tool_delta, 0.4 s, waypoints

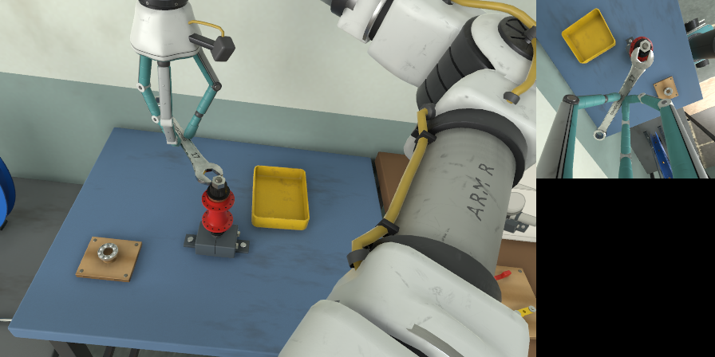R -95 389 451, 1 100 0, -85 1 -52, 4, tips 0 -18 197, 4 2 198, -3 2 198. Camera 554, 8 71 70, 99 -11 0

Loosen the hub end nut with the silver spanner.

R505511500500500487540t500527490i463479477m537479476
